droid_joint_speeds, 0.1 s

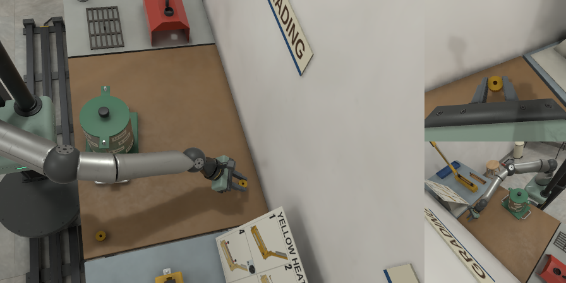R joints -47 80 58 55 71 -28 58, 340 817 56, 28 76 -59, 94 -34 0, 28. Torso joints 505. Base. Camera 684 480 1149, -42 22 -88, 23 96 13

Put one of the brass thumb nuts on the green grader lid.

[0.00, -0.01, 0.01, 0.00, 0.03, -0.01, -0.02, 1.00, 0.001, 0.000, 0.000, 0.00]
